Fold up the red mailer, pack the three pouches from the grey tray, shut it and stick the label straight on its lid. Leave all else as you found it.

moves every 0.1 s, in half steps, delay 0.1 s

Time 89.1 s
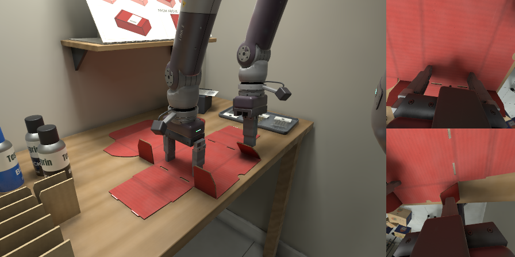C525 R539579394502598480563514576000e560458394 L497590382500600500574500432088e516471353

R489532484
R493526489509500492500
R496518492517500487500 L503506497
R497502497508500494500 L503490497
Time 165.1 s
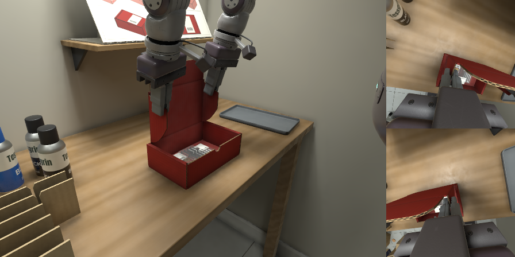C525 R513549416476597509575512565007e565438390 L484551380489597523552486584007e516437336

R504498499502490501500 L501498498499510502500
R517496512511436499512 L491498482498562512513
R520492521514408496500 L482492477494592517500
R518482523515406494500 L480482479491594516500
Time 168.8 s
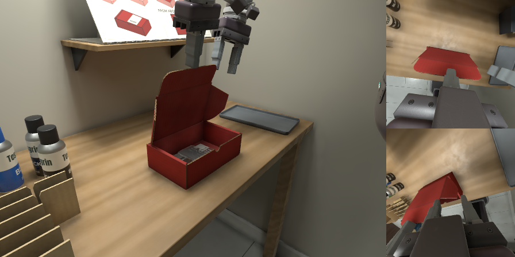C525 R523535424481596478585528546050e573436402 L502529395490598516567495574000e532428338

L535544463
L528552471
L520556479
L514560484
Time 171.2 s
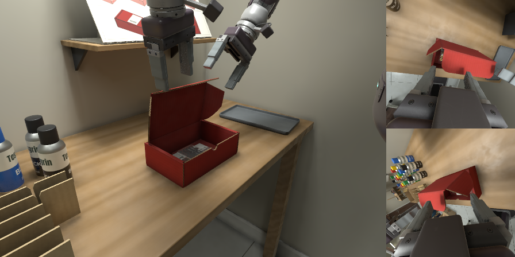C525 R519539417449577461564564543093e577440408 L491535379511595528556471578085e522428329

L451522476547492454506
R501498498 L468522483533494469500
L484520491518496483500
L497514497
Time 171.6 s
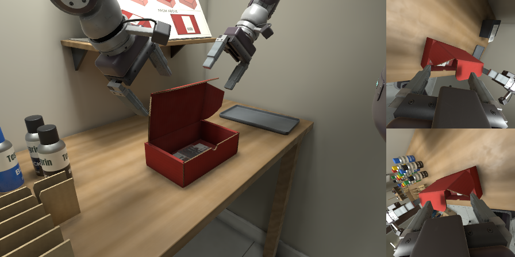C525 R518538417448577462564564543093e577440408 L482540374534577554538436567093e502440321

hold
L503498499500500500500
R503498499
hold
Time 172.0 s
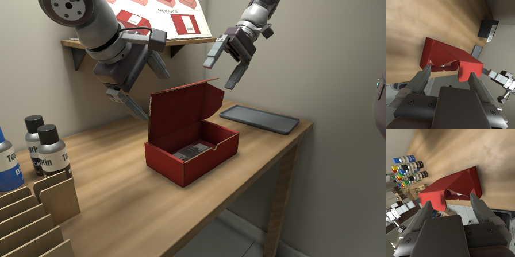C525 R519538417448577462564564543093e577440408 L481541374535575555536434566093e500443321

R501502498499498502500 L502502501
R497516497499496504500 L508516509504502501500
R492530491498496506500 L514530515507504498500
R485526480492504504500 L521524520504498493500
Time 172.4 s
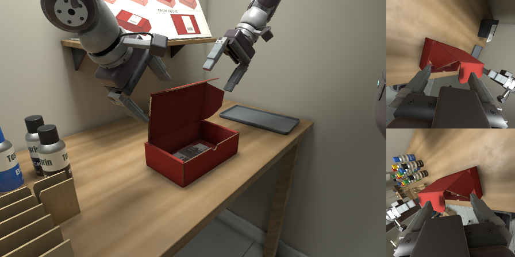C525 R518541416448576460562566544093e577441408 L482544375536574556537433565093e499444321

R482510471489510501500 L529508522499492489500
R481500468492508497500 L530498523499492491500
R478498470 L530498523
R476498471 L529498526
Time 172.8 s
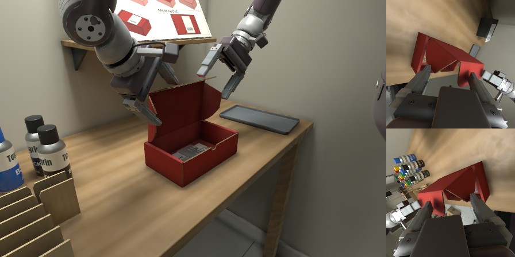C525 R514543411446573459564568537093e574445408 L487546380538572558530431566094e499447324

R478500476 L523498525500500500497
R486498485499500502500 L516498516
R496498492
hold
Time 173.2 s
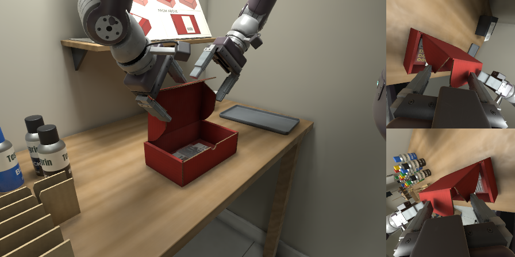C525 R510543407446573458564568537093e571445405 L491546384538572558530431566091e502447328

hold
hold
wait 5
R494496513488514492500 L487498508494486487500
R484496529476526484500 L472496516485474476500
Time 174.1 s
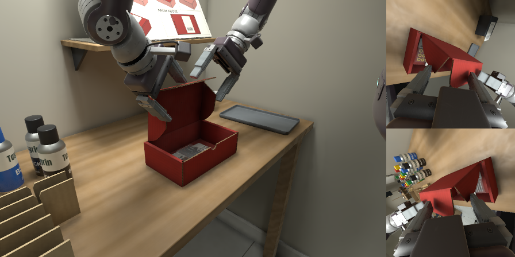C525 R510543407446573458564568536093e571445405 L491546385538572558529431566091e502446328

R482502528485530476500 L474502517476472484500
R486508516499524470500 L485508514469478498500
R493508502511512472500 L497508508472486510500
R501506492520502479500 L508508501480496517500
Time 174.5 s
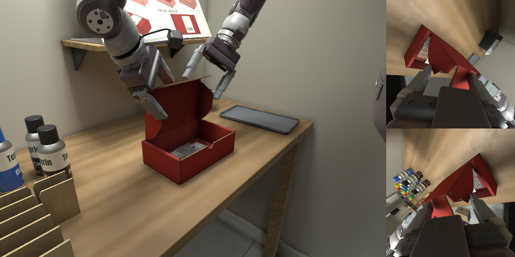C525 R506544412453580462581556517093e569446405 L486547388535579551510443582091e502448330

R509510484518494491500 L517510493491506516500
R516516478512490502500 L525520487498512512500
R519524475509486505500 L530526485503516509500
R520528471509482505500 L533532483505518510500
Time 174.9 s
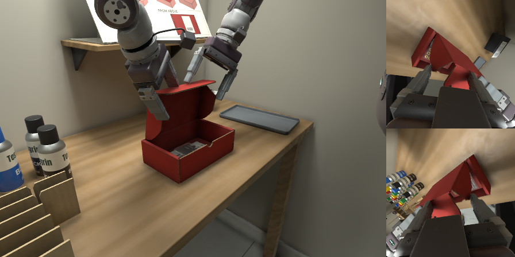C525 R509546409457585470582551526093e567443401 L489548386527584547518448583091e506444332

R522532471508480507500 L533536482506520508500
R521532473507478511500 L533536483508522507500
R521528475507478511500 L529532482508522509500
R520526477511478510500 L526528483506522513500
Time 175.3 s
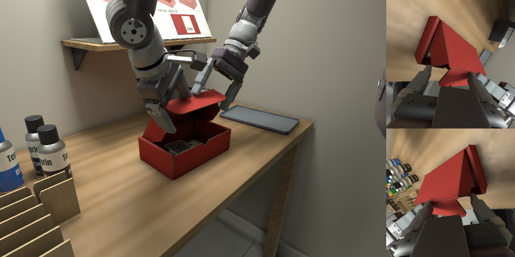C525 R513552404455583468573555540093e568445400 L495554383529582549533443576091e506446331

R518526478515476507500 L526530485505524516500
R515526480515476505500 L523530487504524518500
R511522485515480505500 L518526489503520516500
R508518490512486502500 L513518494501516511500
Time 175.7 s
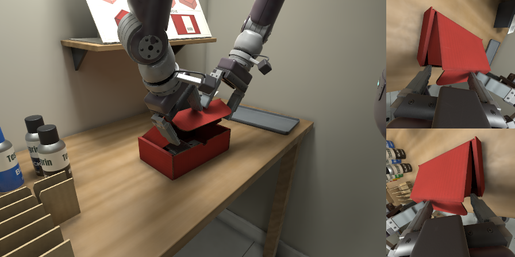C525 R516558400456584469562553557093e567448399 L499560380527583548551445566090e507449332

R506510496506492500500 L508512496500510506500
R503504497 L503504497
L501500498499500502500
hold
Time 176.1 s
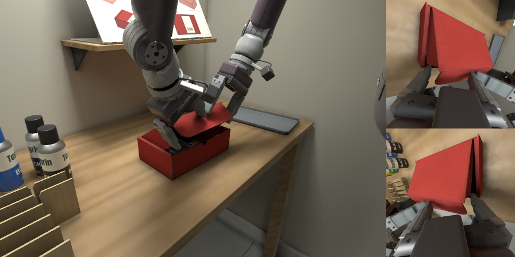C525 R516560399457585471559551563093e567449398 L500562379527584547557447563091e507450332

hold
L490490486
L477480475499504502497
L478464478498532512500
